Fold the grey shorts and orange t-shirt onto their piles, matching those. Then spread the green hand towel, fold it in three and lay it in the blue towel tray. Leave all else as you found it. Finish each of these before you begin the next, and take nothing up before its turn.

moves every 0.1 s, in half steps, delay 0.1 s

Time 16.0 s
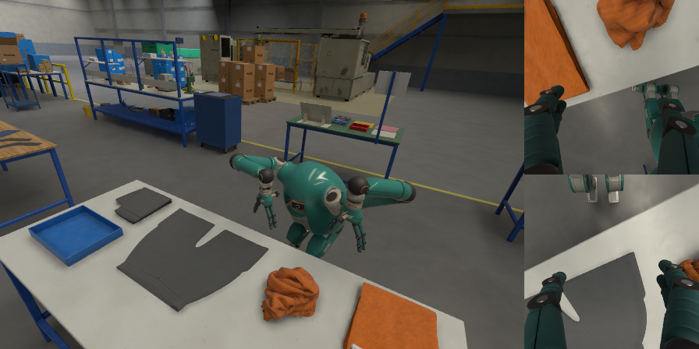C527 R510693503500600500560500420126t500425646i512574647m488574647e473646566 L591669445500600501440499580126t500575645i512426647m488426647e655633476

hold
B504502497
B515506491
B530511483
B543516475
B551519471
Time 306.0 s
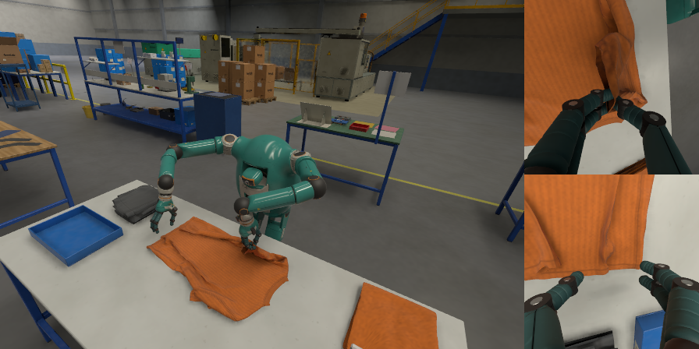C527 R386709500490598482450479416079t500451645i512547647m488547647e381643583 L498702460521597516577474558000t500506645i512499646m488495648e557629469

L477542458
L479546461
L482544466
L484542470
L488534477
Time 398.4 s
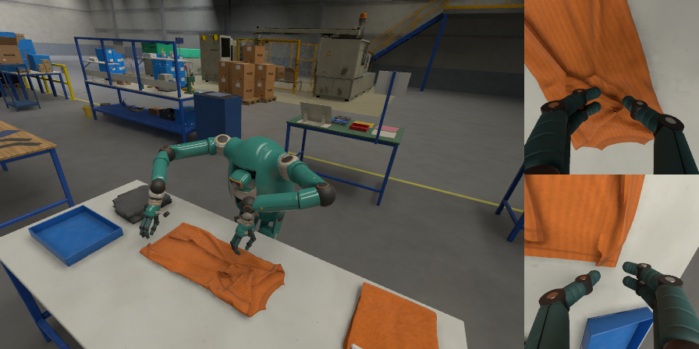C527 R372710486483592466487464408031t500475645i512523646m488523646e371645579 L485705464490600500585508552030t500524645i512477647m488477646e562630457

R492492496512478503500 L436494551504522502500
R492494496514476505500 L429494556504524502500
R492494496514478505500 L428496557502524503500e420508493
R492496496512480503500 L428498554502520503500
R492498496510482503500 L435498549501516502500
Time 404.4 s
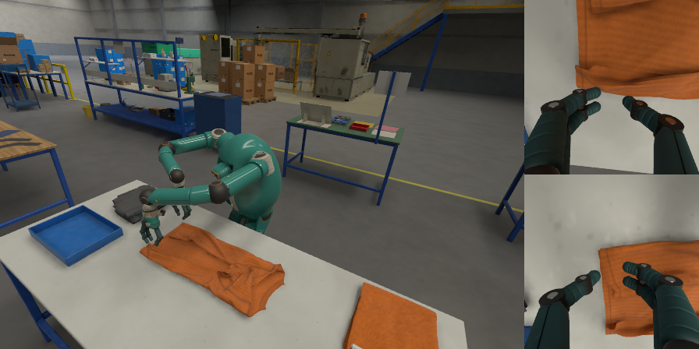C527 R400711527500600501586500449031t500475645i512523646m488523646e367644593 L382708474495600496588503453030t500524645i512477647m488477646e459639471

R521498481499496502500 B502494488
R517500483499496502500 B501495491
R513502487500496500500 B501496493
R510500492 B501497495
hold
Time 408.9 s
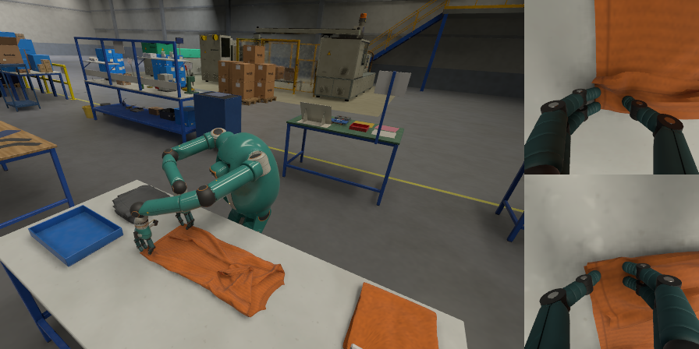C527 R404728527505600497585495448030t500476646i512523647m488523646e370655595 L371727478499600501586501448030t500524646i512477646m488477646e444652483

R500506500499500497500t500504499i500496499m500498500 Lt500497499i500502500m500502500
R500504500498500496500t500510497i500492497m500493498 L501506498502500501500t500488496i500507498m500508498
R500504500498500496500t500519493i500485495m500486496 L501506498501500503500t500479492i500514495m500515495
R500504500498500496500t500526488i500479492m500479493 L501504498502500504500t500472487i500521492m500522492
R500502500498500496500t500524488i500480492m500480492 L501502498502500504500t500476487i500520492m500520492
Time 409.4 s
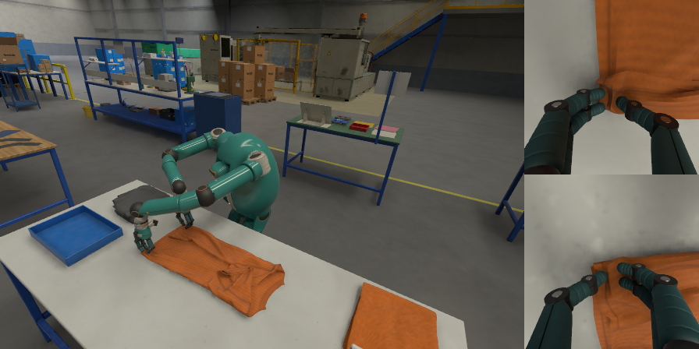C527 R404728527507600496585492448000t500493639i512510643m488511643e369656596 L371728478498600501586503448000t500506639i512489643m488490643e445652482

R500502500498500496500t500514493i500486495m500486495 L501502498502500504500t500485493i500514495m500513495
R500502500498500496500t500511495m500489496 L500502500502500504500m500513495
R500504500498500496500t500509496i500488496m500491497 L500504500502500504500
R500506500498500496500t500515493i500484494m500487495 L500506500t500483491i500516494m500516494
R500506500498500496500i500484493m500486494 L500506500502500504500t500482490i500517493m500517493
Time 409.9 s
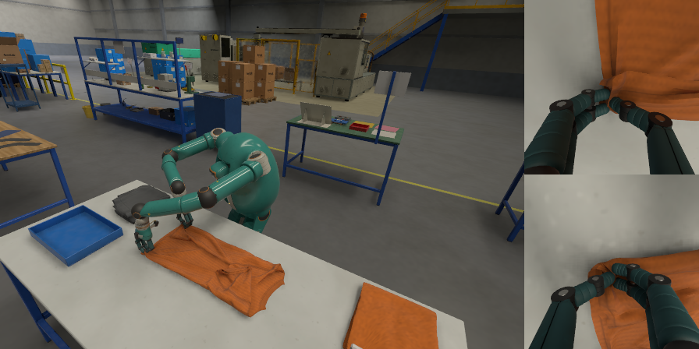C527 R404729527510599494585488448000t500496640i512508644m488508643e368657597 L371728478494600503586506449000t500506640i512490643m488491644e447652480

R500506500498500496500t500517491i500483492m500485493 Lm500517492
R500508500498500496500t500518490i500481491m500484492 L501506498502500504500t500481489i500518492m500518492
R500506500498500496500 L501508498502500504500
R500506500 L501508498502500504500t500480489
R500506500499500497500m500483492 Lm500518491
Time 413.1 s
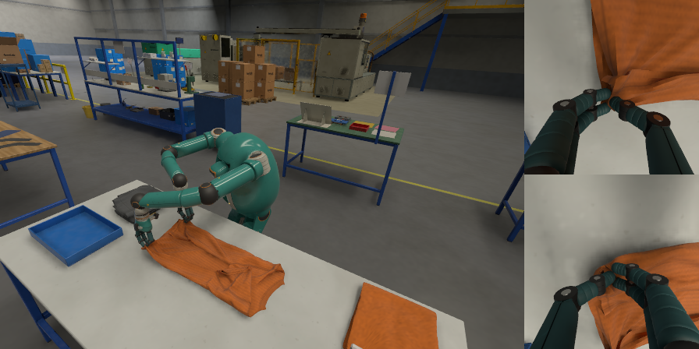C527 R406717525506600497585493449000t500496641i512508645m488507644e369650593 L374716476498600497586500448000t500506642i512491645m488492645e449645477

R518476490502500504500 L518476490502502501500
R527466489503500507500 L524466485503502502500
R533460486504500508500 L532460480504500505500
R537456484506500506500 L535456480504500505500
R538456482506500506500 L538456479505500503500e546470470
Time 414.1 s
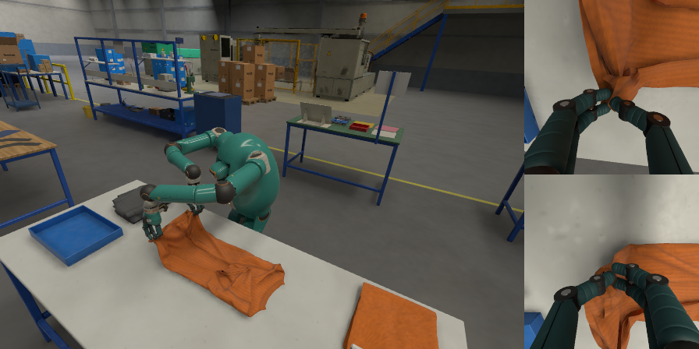C527 R423697517495600503585506448000t500496641i512508645m488507644e384636575 L391696467492600503585508448000t500505642i512491645m488492645e471634463

R543460478503500507500 L540460476503500502500t500478487
R544460476504500505500e548466467 L543460475505500503500
R540464479504500505500 L540464479
R538468479502500504500 L538466479503500502500m500519490
R530476484501500503500 L528474483t500478486
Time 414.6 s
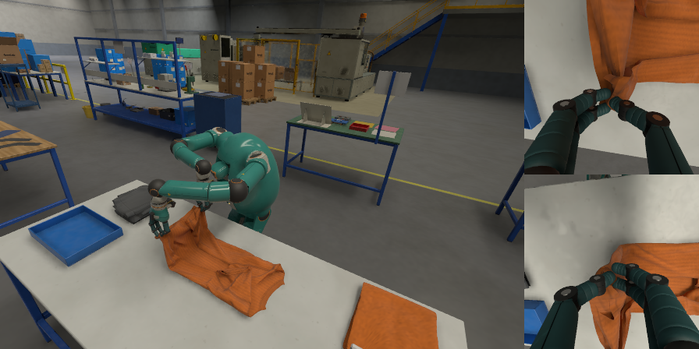C527 R435686511490599507585512449000t500496641i512508645m488507644e397628566 L402686461490599506585512448000t500505642i512491645m488492645e484629459

R523482487501500503500 L520482487502500501500
R514490493 L513490492
hold
hold
hold
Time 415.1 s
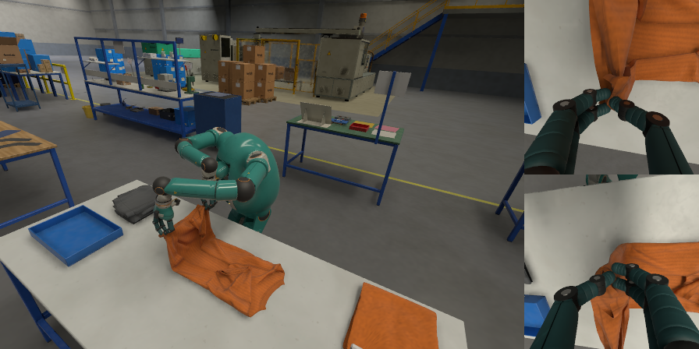C527 R439683509488599507585514449000t500496641i512508645m488507644e401627564 L406682458489599507585514449000t500505642i512491645m488492645e487628459

hold
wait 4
B500501500
B498504500
B496508500
B494512500
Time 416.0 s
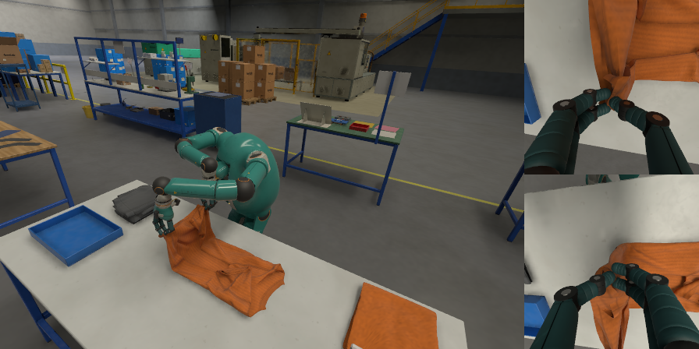C527 R440683508488599507585514449000t500496641i512508645m488507644e402627563 L406682458489599507585513449000t500505642i512491645m488492645e489628458

B493517500
B491521500
B489524500
B487527500
B486531499
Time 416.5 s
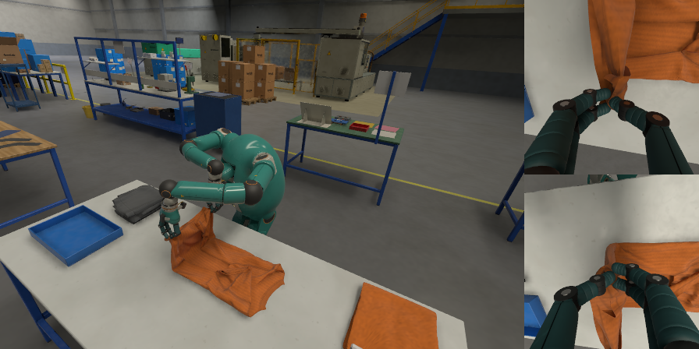C527 R450683502488599507585514449000t500496641i512508645m488507644e413627556 L417682451489599507585513449000t500505642i512491645m488492645e499628451

B485533499
B484535500
B483536500
B483537500
B483538500
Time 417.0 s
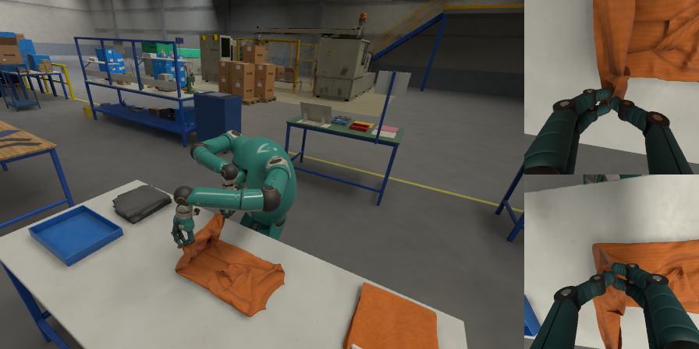C527 R467683491488599507585514449000t500496641i512508645m488507644e431627545 L434682441489599507585513448000t500505642i512491645m488492645e517628440

L500500500 B483538500
B483537499
B483535499
B484534500
B486532500
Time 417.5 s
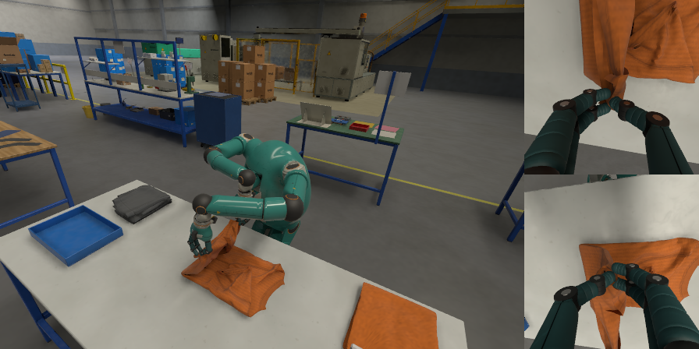C527 R486683479488599507585514448000t500496641i512508645m488507644e450627534 L453682429489599507585513448000t500505642i512491645m488492645e536628428

B487529500
B488526500
B489523500
B491520499
B493515499
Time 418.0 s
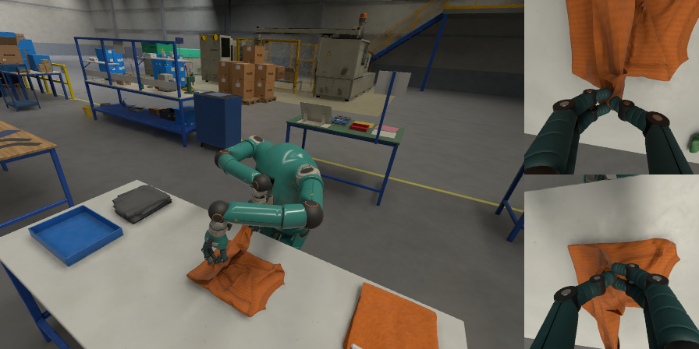C527 R500683471488599507585514448000t500496641i512508645m488507644e463627526 L467682421489599507585513448000t500505642i512491645m488492645e548628420

B495511500
B497507500
hold
hold
hold
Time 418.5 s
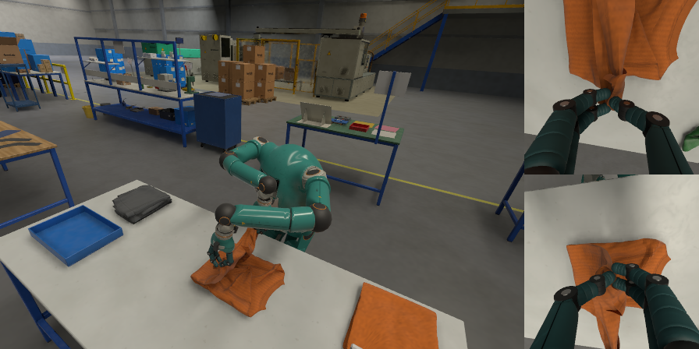C527 R504683468488599507584514448000t500496641i512508645m488507644e466627524 L470682418489599507584514448000t500505642i512491645m488492645e551628418

hold
hold
hold
hold
hold
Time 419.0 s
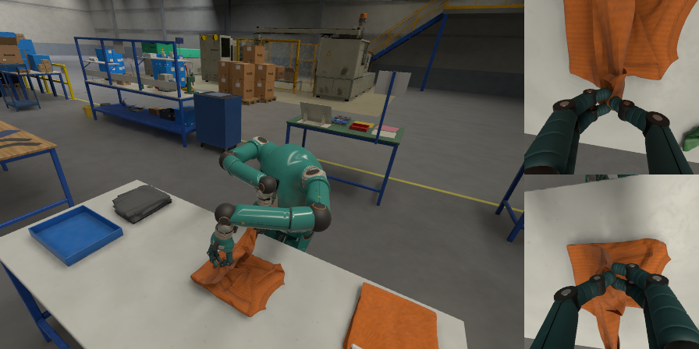C527 R504683468488599507584514448000t500496641i512508645m488507644e465627524 L470682418489599507585513448000t500505642i512491645m488492645e551628418

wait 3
R505506496 L504506498
R510514495498500499500 L510514495498500499500
R519522493498500496500 L518524490
R524528489498500496500 L522530488499500497500
R526534486498500496500 L525536488498500496500
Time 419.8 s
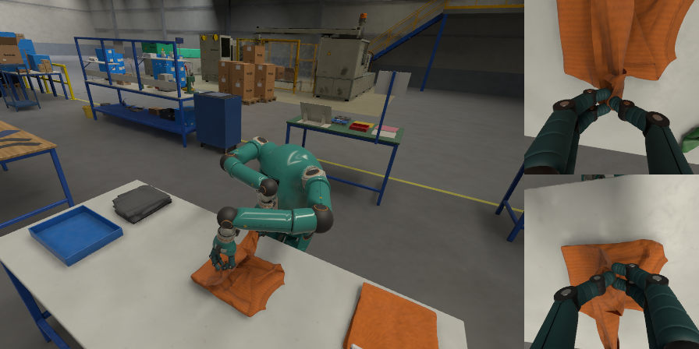C527 R507687467490599506585512448000t500496641i512508645m488507644e468630523 L473687416490599507585512448000t500505642i512491645m488492645e554629418

R529536485496498495500 L526538486498500496500
R529538485496498495500 L526540486498500496500
R528540487496500495500 L527542489498500496500
R526542486497500493500 L527542489496498495500
R525540488497500493500 L525542488
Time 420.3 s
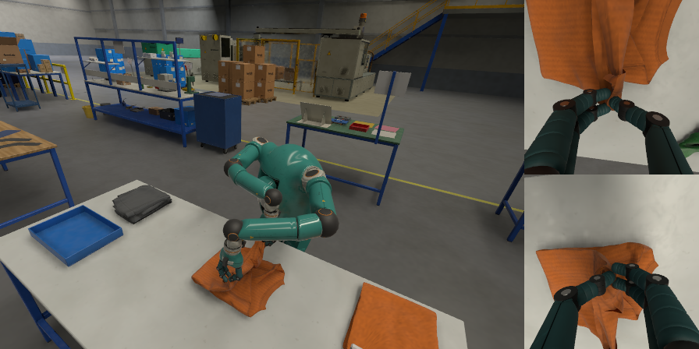C527 R515698463495600503586506448000t500496641i512508645m488507644e473637520 L481698413494600504585507448000t500505642i512491645m488492645e559633417

R525540488496500495500 L522542488498500496500
R525542488494500494500 L522544488496500495500
R522542488495500492500 L522544488496500495500
R522542488495500492500 L524544489498500496500
R521540490496500495500 L520540491498500496500e506506499
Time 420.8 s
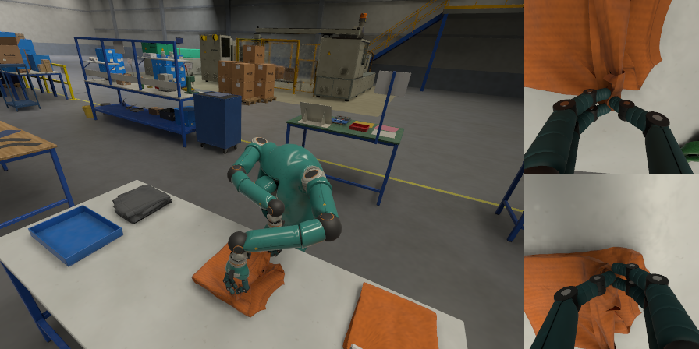C527 R521709459501600500586499448000t500496641i512508645m488507644e476645519 L487710410498600502586503449000t500505642i512491645m488492645e561637416

R517536492496500495500e511516498 L517536492498500496500
R513526494496500495500 L512528493
R509518494498500496500 L508520495498500499500
L506512499
hold
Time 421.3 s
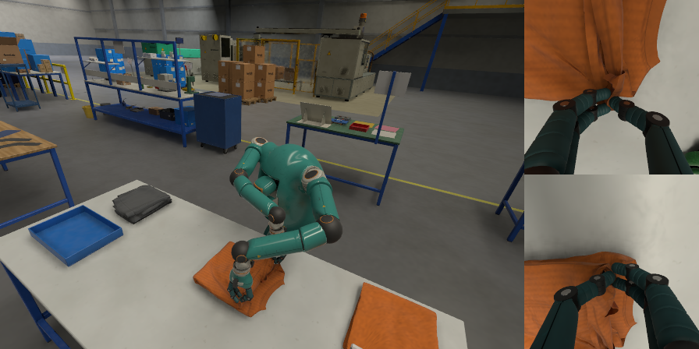C527 R525716458504600498586495448000t500496641i512508645m488507644e479648519 L490717408500600500586500449000t500505642i512491645m488492645e562638416

R500500500
hold
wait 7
R500504500 L500506500
R502510501 L500512500
R503514499 L501514498
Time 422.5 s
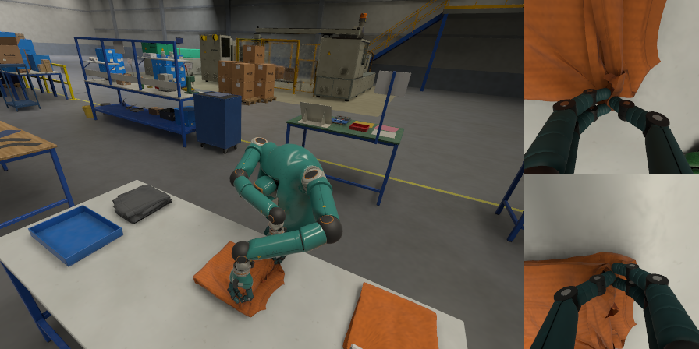C527 R525717458504600497586495448000t500496641i512508645m488507644e479649519 L490718408500600500586500449000t500505642i512491645m488492645e562639416

R501514498 L501512498499502497500
R501512498 L500512500
R503512499 L500512500500500500500
R503512499 L501514498
R503512499 L501512498
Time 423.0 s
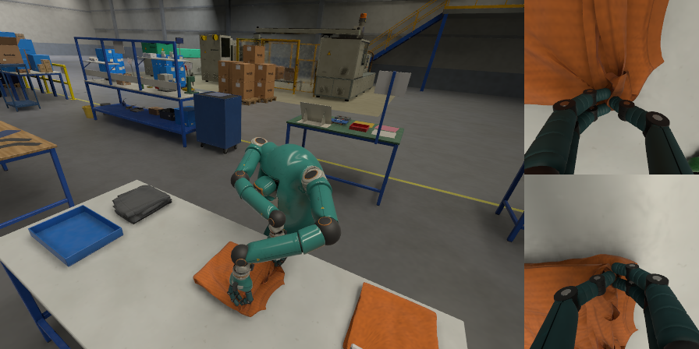C527 R525721458504600497586495449000t500496641i512508645m488507644e480651519 L490721408500600500586500448000t500505642i512491645m488492645e561640416

R501508498 L500508500
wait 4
Rt500519489i500480490m500483492 Lt500480487i500519490m500518491
Rt500507495i500491495m500493496 Lt500491494i500509495m500508496
Rt500489502i500507500m500509501 L502500501t500510501i500493500m500492500
Rt500478504i500517501m500517502 Lt500521504i500484502m500483502
Rt500475505i500519502m500520503 Lt500523504i500482502m500480502
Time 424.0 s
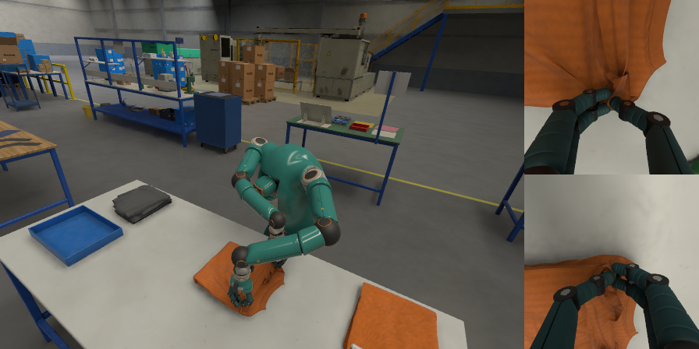C527 R525722457504600497586495448000t500493641i512509645m488510644e481651519 L490722408500600500586500448002t500508642i512489644m488490644e561641416

Rt500484503i500514501m500513501 Lt500516503i500487502m500486502
Rt500494501i500506500 Lt500506501i500495501m500494501
Ri500501500m500501500 Li500499500m500499500
Lt500499500
R500498500 L498498499
R500490500 L498492499
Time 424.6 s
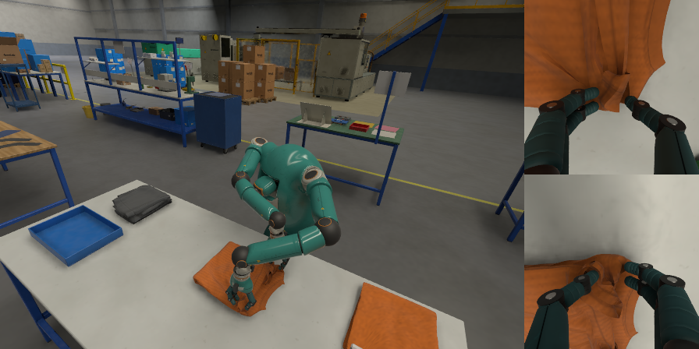C527 R525721457504600497586495448036t500473646i512526646m488526647e481651519 L490722408500600500586500448036t500527646i512475647m488474646e561641416

R499482502 L499484502
R497474501 L498474503
R496470502498500499500 L495470504
R493470503 L494470506
R489474502 L493472507
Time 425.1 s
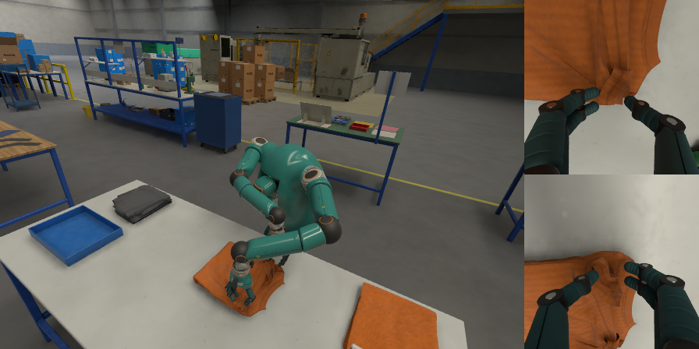C527 R524715458505600496585494448035t500473646i512525646m488526647e478648520 L489715409500600500586500448035t500527646i512475647m488474646e561638416

R487478501498500496500 L492476509
R482484502495500492500 L490482512
R473488501497500491500 L488486518
R466490501497500491500 L487488523
R464492500495500492500 L488492526
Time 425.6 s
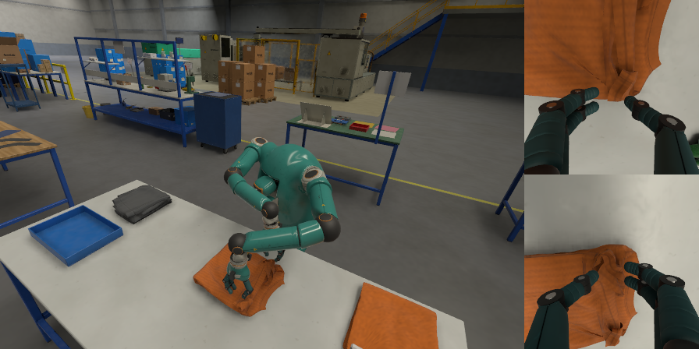C527 R518710458511599493585487449035t500473646i512525646m488526647e469647523 L487710413500600500585500448035t500527646i512475647m488474646e560637417

R467496500495500492500 L491494525
R474498500496500495500 L492496519
R480498501498500496500 L494498513
R490500501
Re497492501 L499500502
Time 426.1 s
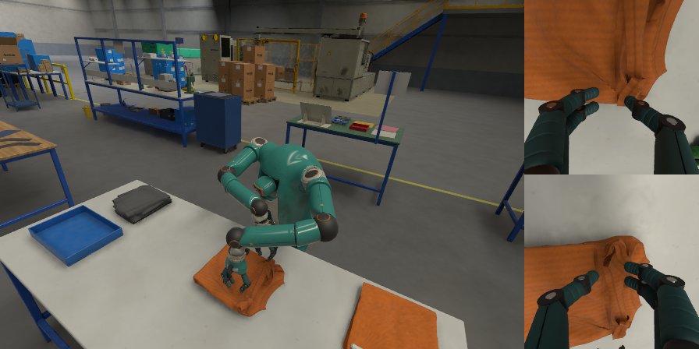C527 R512709458515598491584482449035t500473646i512525646m488526647e462649526 L485710417500600500585500448035t500527646i512475647m488474646e558637417

hold
hold
R498502496t500499500i500502500m500501500 L503502502499500497500t500501499i500498500m500499500
R495504492499500497500t500496500i500504500m500504500 L505506503497500493500t500504499i500496500m500496500
R496508488498500496500 L508510505495500490500t500504500i500496500
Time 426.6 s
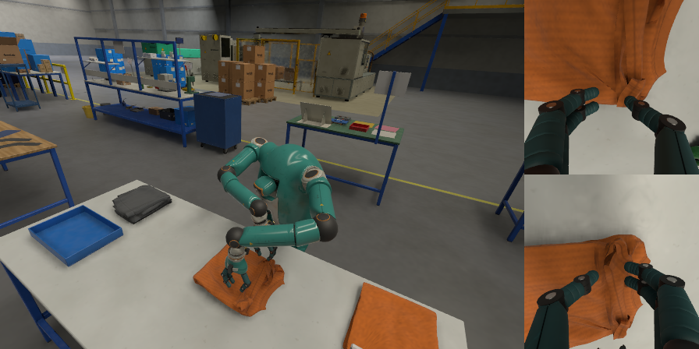C527 R512710457516598491584481449038t500472646i512527646m488527647e463648526 L486710418503600499585497448038t500528645i512473647m488473646e557637417

R495512485496500495500i500503500 L511512505492500487500t500504500i500496500m500496500
R495514482496500495500t500495500i500505500m500505500 L512514503489500483500t500505500i500495500m500495500
R495516482494500494500t500496500m500504500 L513516506490500482500t500504500
R497518486495500492500t500493500i500507500m500507500 L512518503489498483500t500507500i500493500m500493500
R500520488497500493500t500497500i500504500m500504500 L510520499489500483500t500504500i500496500m500496500e471502505
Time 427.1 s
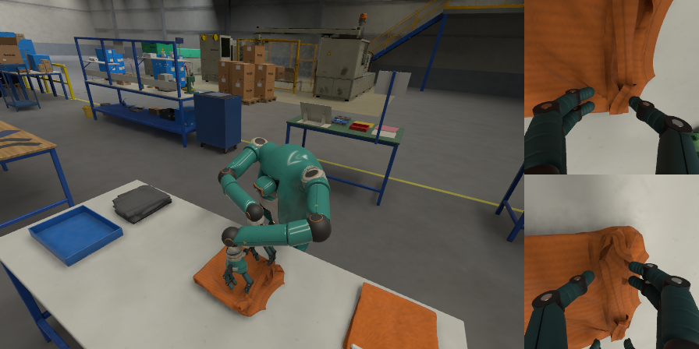C527 R511714453522597487583475450050t500466646i512533646m488533647e463652526 L489714419517598490584480450051t500535645i512467647m488467646e551639418

R504520491498500496500t500495500i500505500m500505500 L509520497492500487500t500505500i500495500m500495500
R506524494t500497500 L509522497495500492500
R508524495 L509524497t500502500
R510524495 L509524497
R512518493 L512516493
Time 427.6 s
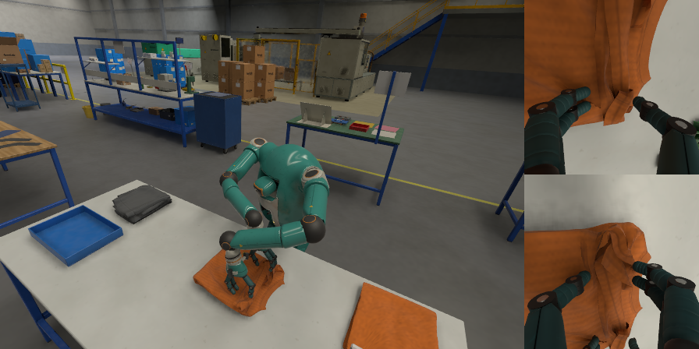C527 R513720451523596486582473450059t500461646i512538646m488538647e466656526 L492720417524596486582473450060t500539645i512462647m488462646e549641418

R515508491 L514508490
R519502489 L518502488
R522500488 L523500486
R523500486498500499500 L523498486
R521498485 L522498488
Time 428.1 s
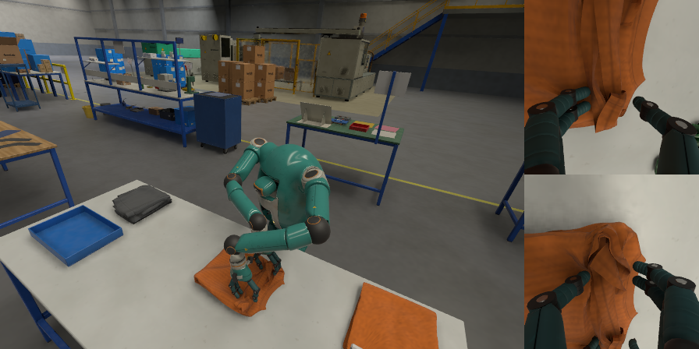C527 R518721448523596486582473450060t500460646i512538646m488538647e472656523 L497721414523596486582473450060t500539645i512462647m488462646e554640417

R519492489 L519494489
R517490489 L515490491
R513492492 L512490493
R508494495 L509494494
R504496498
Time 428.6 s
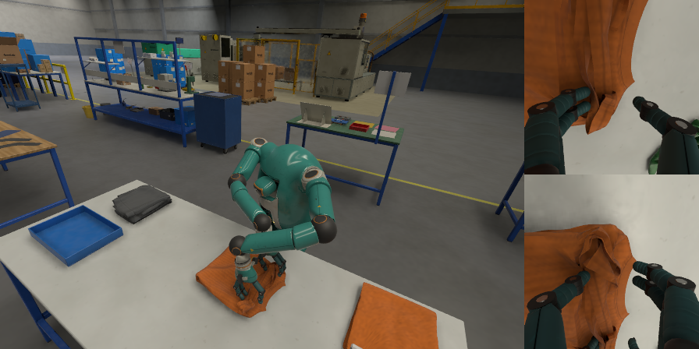C527 R521719446524596486582472450060t500460646i512538646m488538647e476655521 L501719412523596486582473450060t500539645i512462647m488462646e558638417

hold
hold
hold
L500498500
hold
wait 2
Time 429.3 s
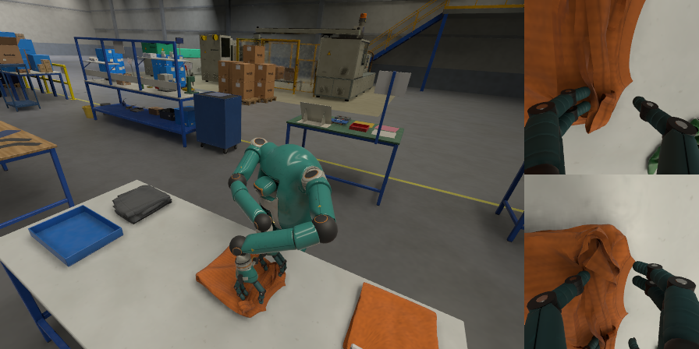C527 R522719445524596485582472450060t500460646i512538646m488538647e476655521 L501719412523596486582473450060t500539645i512462647m488462646e558638417

Re499482497
Re501472496
R500498500
R500494500499500497500e491488499 L500498500499500497500
R500490500497500493500e482492502 L501492498498500496500
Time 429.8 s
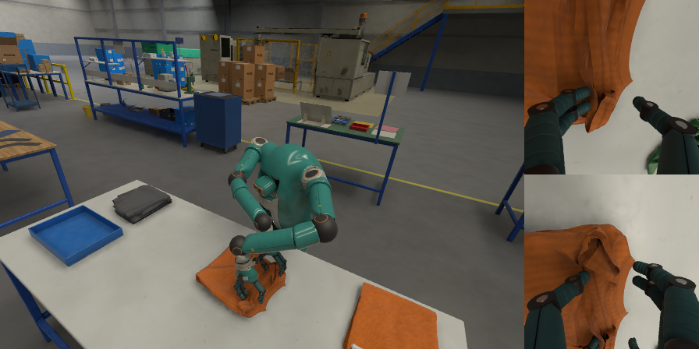C527 R522719446524596485582472450060t500460646i512538646m488538647e476651521 L501719412524596486582472450060t500539645i512462647m488462646e557638417

R501484498494500491500 L502484497496500495500
R504480498493500488500 L505480496494500494500
R507482497493500486500 L509484497495500492500
R509484494493500488500 L512486493497500493500
R513488492 L514488490
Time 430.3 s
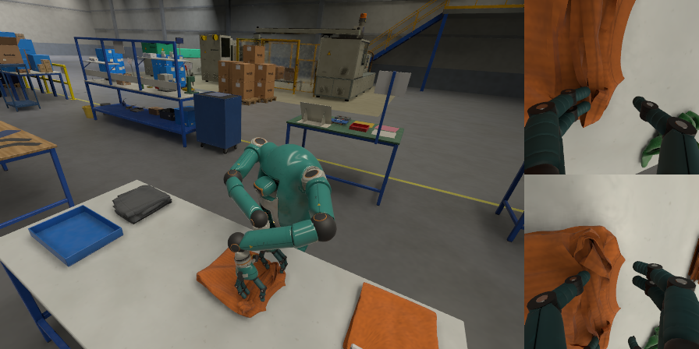C527 R523714445534592480579461452060t500460646i512538646m488538647e470651523 L503714411529594482580466451060t500539645i512462647m488462646e557636417

R519490489499500497500 L517492489
R525494488t500501500 L521494490
R525498488 L522496488
R523500486 L520500487
R520504487 L520504487
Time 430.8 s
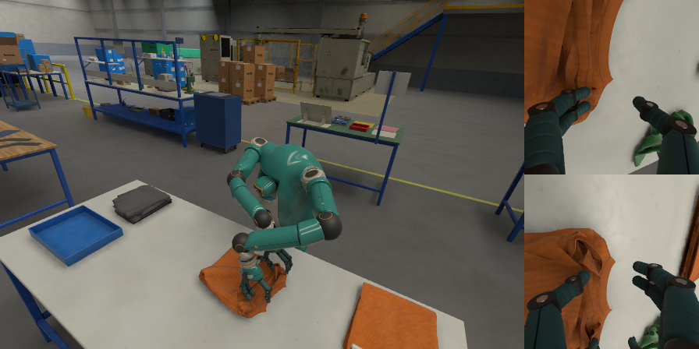C527 R529713441535591480578460453060t500461646i512538646m488538647e477651520 L508713407529594482580466451060t500539645i512462647m488462646e562635416

R520506487 L520506487
R520508487 L520508487
R520508487 L520508487
R519510489t500501499 L519510489
R518510490 L518510490
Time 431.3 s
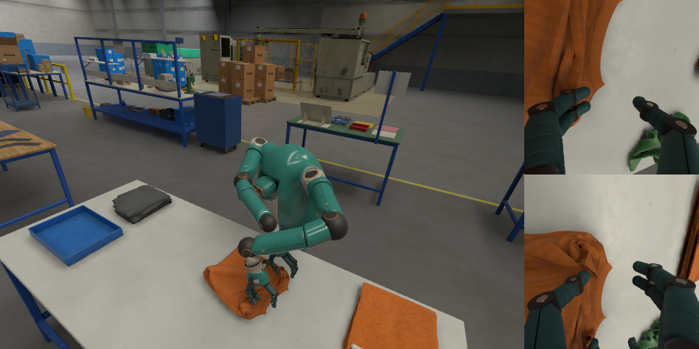C527 R534715438535591480578460453060t500461646i512538646m488538647e485652518 L513715404529594483580466451060t500539645i512462647m488462646e566634416

R515510491 L515510491
R512510493t500501500e520484494 L512508493
R508506495e513472494 L508506495
R502502497e508482495
Re503496499 L501502498
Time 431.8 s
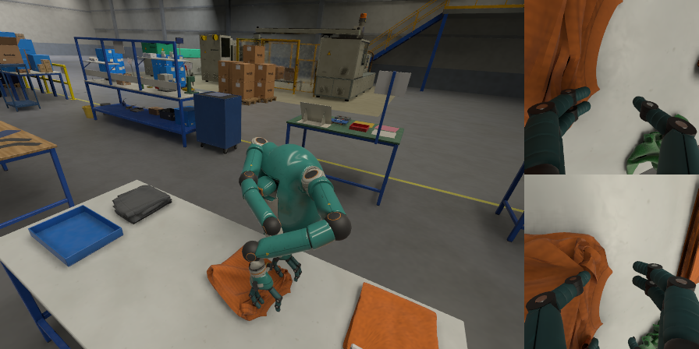C527 R537717436535591479578460453060t500461645i512538646m488538647e490649517 L516717403529594483580466452060t500539645i512462647m488462646e568634416

hold
hold
Rt500500501
hold
hold
hold
Rt500501500
hold
hold
hold
Rt500501499
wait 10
Rt500500501
hold
hold
Rt500501500
hold
hold
hold
hold
hold
hold
Rt500501499
hold
hold
hold
hold
hold
hold
hold
Rt500500501
hold
hold
hold
hold
hold
hold
hold
Rt500501499
hold
hold
hold
hold
hold
R495500504 L499496502
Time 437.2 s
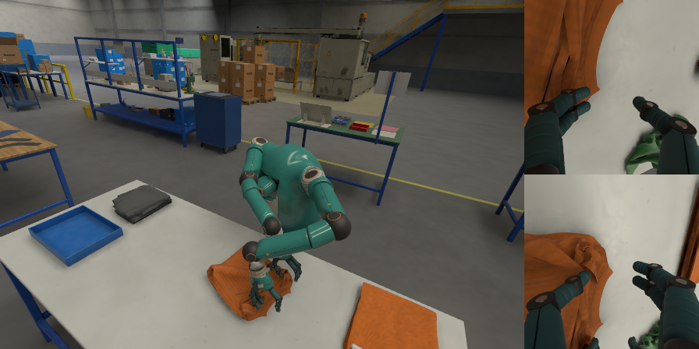C527 R537717436535591479578460453060t500461645i512538646m488538647e490649517 L516717402529594483580466452060t500539645i512462647m488462646e568634416

R488498507 L496490502
R485496509 L493486503
R480492513499500502500 L492482505499500502500
R479488515501500503500 L490480505501500506500
R479482515503500507500t500500501 L487480506505500510500
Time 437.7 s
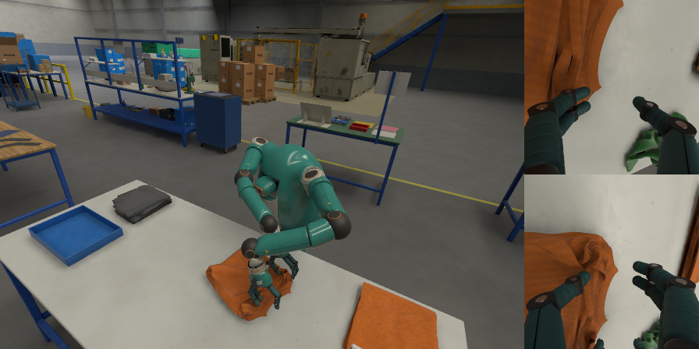C527 R533715439534592479579460453059t500461645i512538646m488538647e482647518 L514713403528594483581467451060t500539645i512462647m488462646e569633416

R482478517505500508500 L484482506507500512500
R482478517505500508500 L481484507507500512500
R481480519506500506500 L478486507506500509500
R480480520506500506500 L478486507506500509500
R481482519505500508500 L476486508506500509500
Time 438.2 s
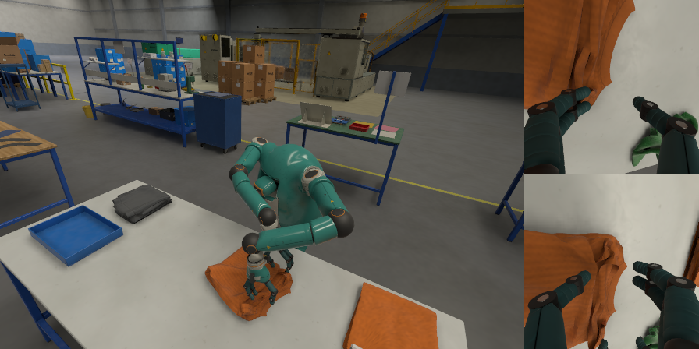C527 R527709444528595483581468451059t500461646i512538646m488538647e477641519 L509709406518598488584478450060t500539645i512462647m488462646e570631417

R480484520506500509500 L476486508506500509500
R480486520505500508500 L476488508505500508500e494492501
R480486520505500508500 L476490508505500508500e494492501
R480486520505498508500 L476492508505500508500
R484490518506498506500e488478504 L478496507505500508500
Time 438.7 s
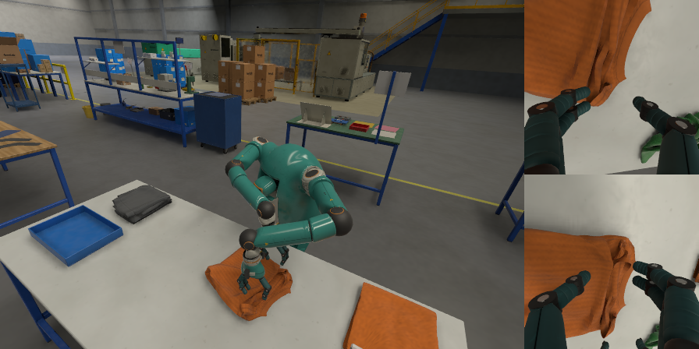C527 R522705450520597487583476450059t500461646i512538646m488538647e472635520 L502706408511599493585487449060t500539645i512462647m488462646e568630417

R486492515504500505500 L482494505503500507500
R491494511 L488496504502500504500
hold
R499500502502500501500 L497500501
hold
